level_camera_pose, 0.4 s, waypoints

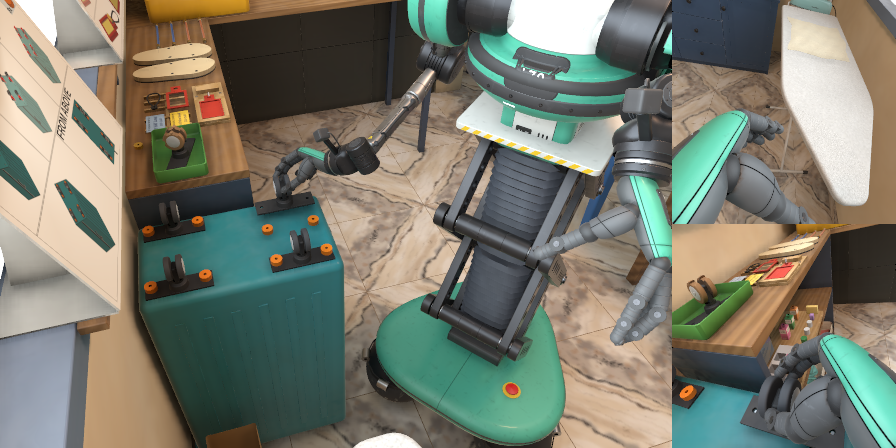R -139 780 987, -74 64 -21, -30 -3 95, 33, tips 15 21 124, 23 71 126, 6 68 126, -10 43 56, -22 42 51. L 260 458 381, -67 70 -23, -51 -21 84, 96, tips 15 12 123, 21 -106 124, 4 -106 125, -13 -107 122, -28 -104 102. Base. Camera 1568, -1 68 73, 100 2 0
R465695497426564479470497595033t500500500i500500500m500500500r500500500l500500500 L565615345433570477449479584096t500500500i500500500m500500500r500500500l500500500 B500500500

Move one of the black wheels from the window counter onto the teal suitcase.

R465697497426564479470497595019t504528492i498482495m500487495r500499500l501500500
